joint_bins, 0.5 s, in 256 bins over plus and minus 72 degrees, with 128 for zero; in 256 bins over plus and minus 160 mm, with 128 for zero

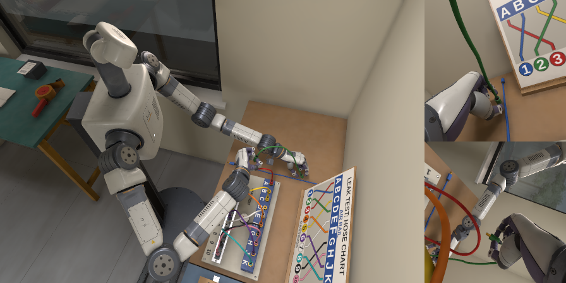R joints 36 52 -46 115 101 -36 -118, 524 -75 258, 77 50 -39, -54 84 0, 2, tips 19 34 106, 19 57 108, 7 46 62, -10 43 56, -22 42 50. L joints 37 -5 -28 44 7 -16 26, 737 -24 21, 36 -35 -86, -91 8 -41, 13, tips 15 -27 125, 15 -67 126, 7 -44 74, -10 -40 66, -21 -39 59. Torso joints 848. Base. Camera 444 -677 1203, -9 58 -81, 100 4 -8

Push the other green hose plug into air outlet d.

128 128 128 128 128 128 128 0 128 128 128 128 128 128 128 128 128 128 128 128 128 128 128 128 128 128 128 128 128 128 0 128 123 128 130 135 128 128 128 128 128 128 128 128 128 128 128 128 128 128
